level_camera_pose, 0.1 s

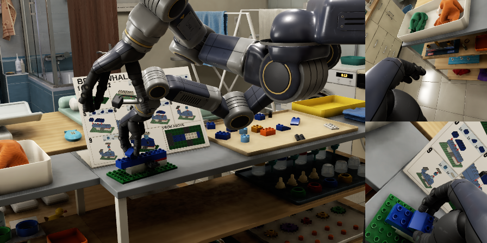R -159 410 1274, 1 100 0, -62 1 79, 26, tips 15 25 124, 24 67 125, 7 66 126, -10 43 56, -22 42 51. L -131 195 890, 0 100 0, 92 0 -39, 96, tips 15 12 123, 21 -106 124, 4 -106 125, -13 -107 122, -28 -104 102. Base. Camera 487, -1 25 97, 100 3 0
R460603569501600500438501579026t500500500i500500500m500500500r500500500l500500500 L467549473500600500592500461096t500500500i500500500m500500500r500500500l500500500 B500500500

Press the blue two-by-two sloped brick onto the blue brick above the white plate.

R460604569501600500438501579011t502521494i499490497m499489496 L467549472
